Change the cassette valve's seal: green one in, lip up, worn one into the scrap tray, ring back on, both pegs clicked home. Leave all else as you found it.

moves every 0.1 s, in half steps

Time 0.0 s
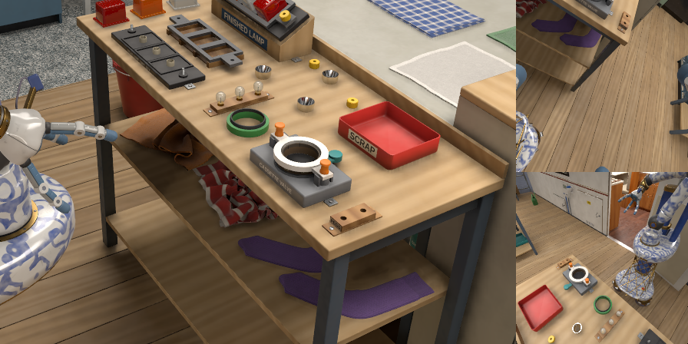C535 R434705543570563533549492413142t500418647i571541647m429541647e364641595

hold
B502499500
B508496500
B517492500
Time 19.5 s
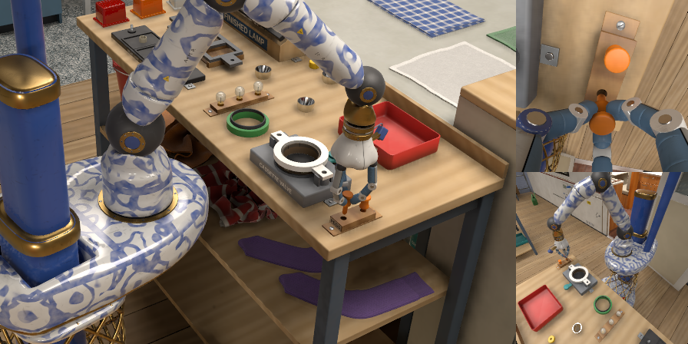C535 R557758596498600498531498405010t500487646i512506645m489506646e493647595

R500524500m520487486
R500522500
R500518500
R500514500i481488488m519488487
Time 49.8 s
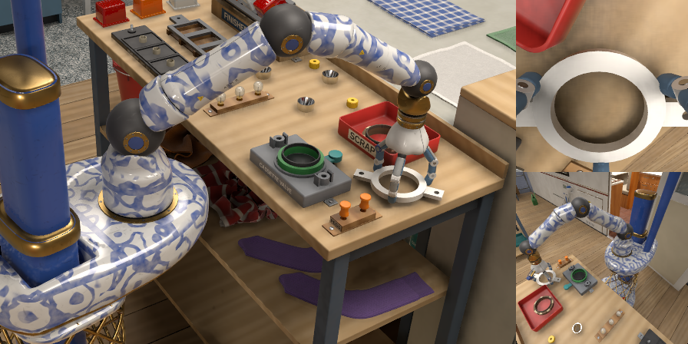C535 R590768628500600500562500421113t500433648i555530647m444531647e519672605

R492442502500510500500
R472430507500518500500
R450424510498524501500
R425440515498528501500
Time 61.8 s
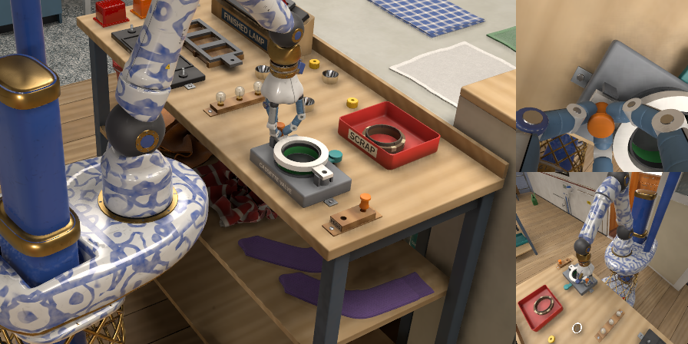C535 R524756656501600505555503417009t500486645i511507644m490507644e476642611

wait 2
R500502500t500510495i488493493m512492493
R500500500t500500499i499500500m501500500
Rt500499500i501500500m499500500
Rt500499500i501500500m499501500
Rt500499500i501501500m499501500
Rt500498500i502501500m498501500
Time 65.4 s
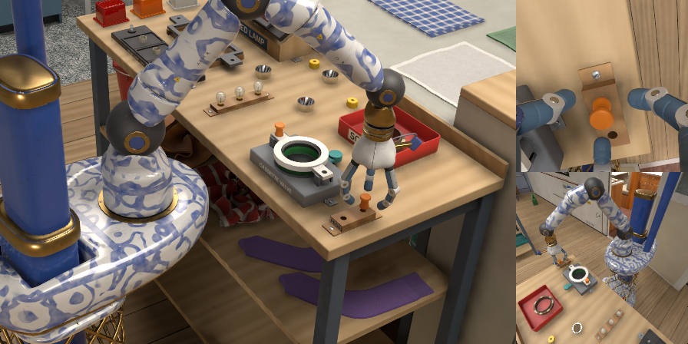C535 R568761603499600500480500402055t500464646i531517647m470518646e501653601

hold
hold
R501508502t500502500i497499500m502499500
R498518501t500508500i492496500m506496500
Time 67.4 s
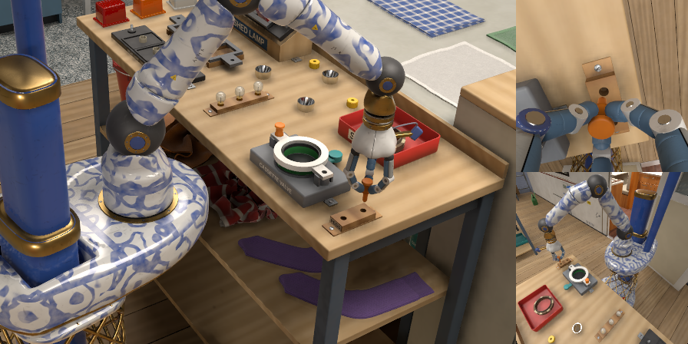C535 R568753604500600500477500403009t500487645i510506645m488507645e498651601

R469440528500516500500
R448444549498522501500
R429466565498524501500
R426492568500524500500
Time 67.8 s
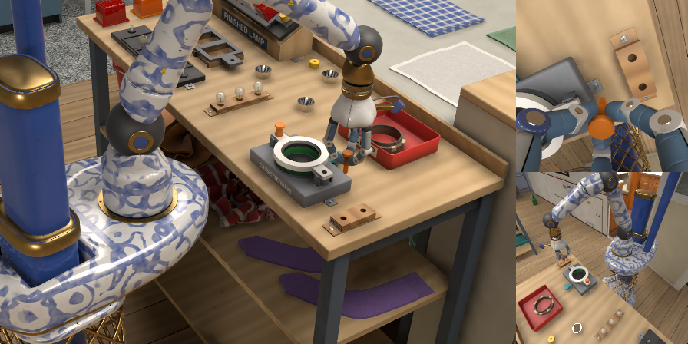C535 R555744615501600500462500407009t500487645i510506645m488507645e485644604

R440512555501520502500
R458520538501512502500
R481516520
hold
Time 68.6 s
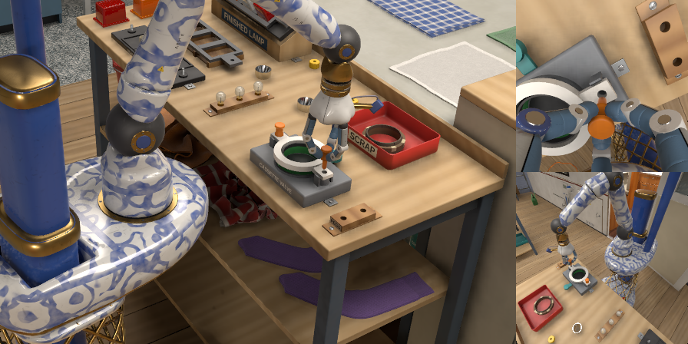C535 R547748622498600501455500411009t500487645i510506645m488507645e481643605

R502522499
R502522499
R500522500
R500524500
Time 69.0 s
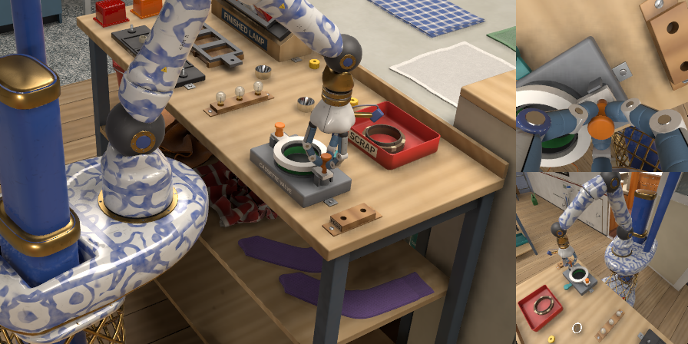C535 R548753622498600501455500411009t500488645i510506645m488507645e484644606

R498526501
R498526501
R498528501t500519489i476487483
R500526500
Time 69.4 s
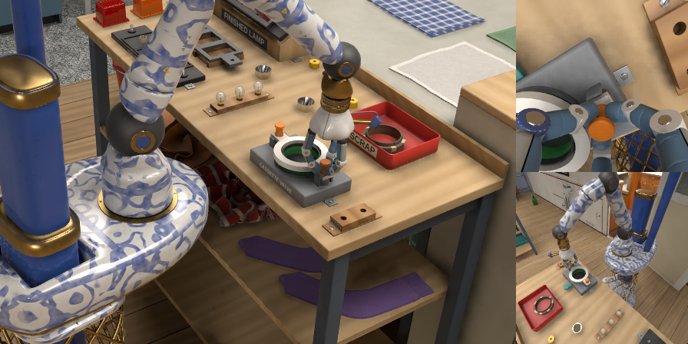C535 R548757621498600501455500411009t500488644i510506644m488507645e486645607

R498522501i476486482
R498520501
R498510501501500502500
R498502501
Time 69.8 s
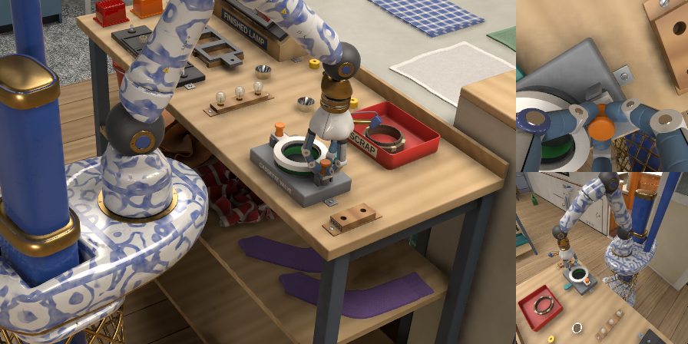C535 R548757621498600502455501411009t500488644i510506644m488507645e486645607

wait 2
R499502503t500515492i481489488m520489487
R501500502t500505498i493496497m507496497
Rt500499500i500500499m499500500
Rt500499500i501500500m499500500
Rt500498499i501500499m499500499
R498500501t500498500i501501500m499501500
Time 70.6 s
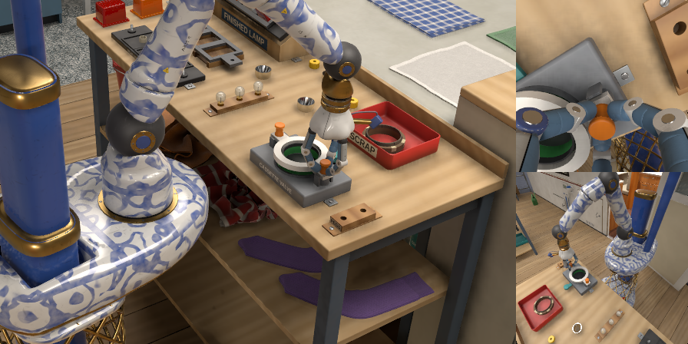C535 R548756621497600502455500411014t500485645i513507645m486508645e486645607

Rt500494500i505503500m495503500
R500494500t500487501i513507501m489506500
R500472500499500498500t500482501i517510501m485508500
R497444499501500493500t500484501i516509501m486508501
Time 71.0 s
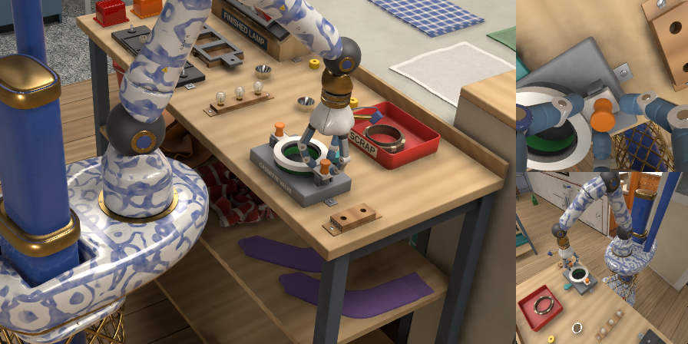C535 R548752622499600502455501411044t500470646i526515646m474515646e484644607

R488426497505500482500t500490501
R479424492507502472500i504503501
R469430490508502465500t500498500
R461440492507500463500t500499500m499501500
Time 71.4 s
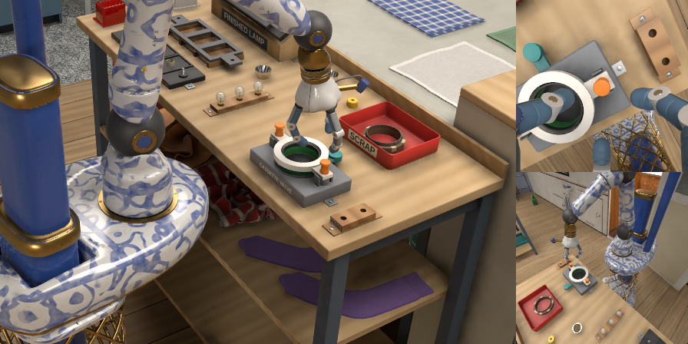C535 R543736620521598507456516411059t500463646i533519647m468518646e464638598

R453446489508500465500
R450450488508500465500e372504454
R449456486506500471500
R456464487505500478500
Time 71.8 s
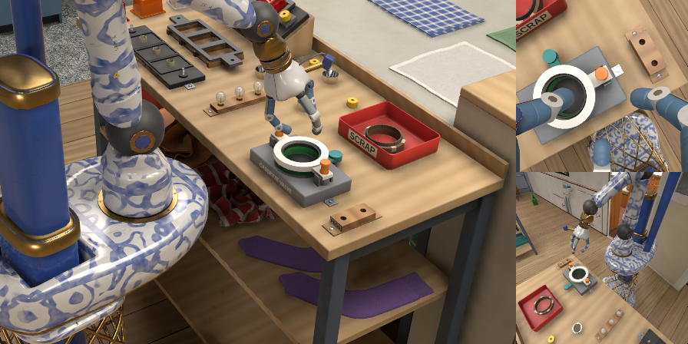C535 R533726617544589512462531413059t500462646i533519647m468519646e437638588

R475480494503500488500
hold
hold
R502500499
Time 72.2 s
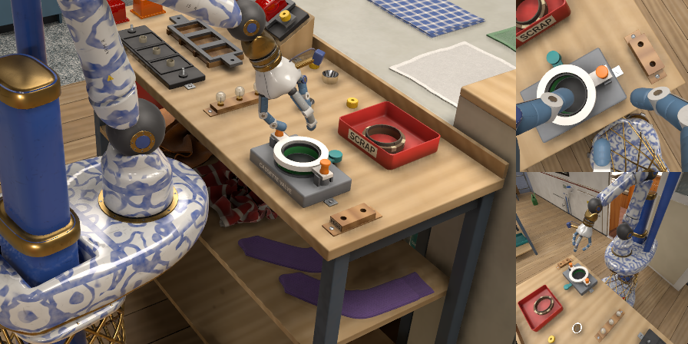C535 R531724617547587513463533413059t500462646i533519647m467519646e429640586

hold
hold
hold
hold
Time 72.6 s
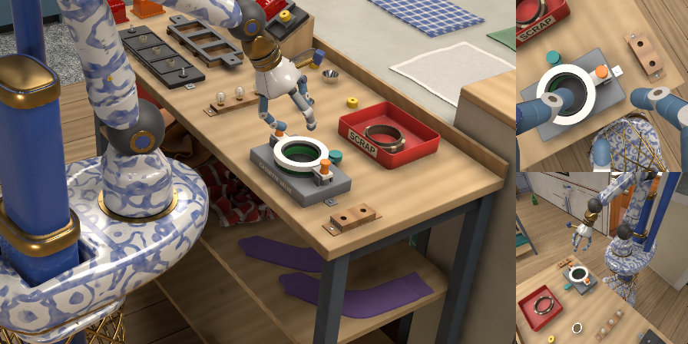C535 R531724617547587513463533413059t500462646i533519647m467519646e429640586

hold
hold
hold
hold
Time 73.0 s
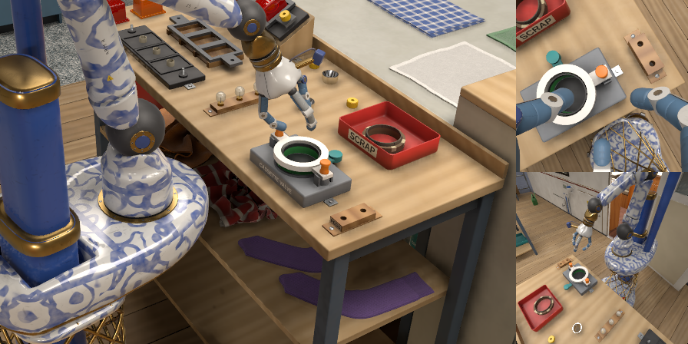C535 R531724617547587513463533413059t500462646i533519647m467519646e429640586

done
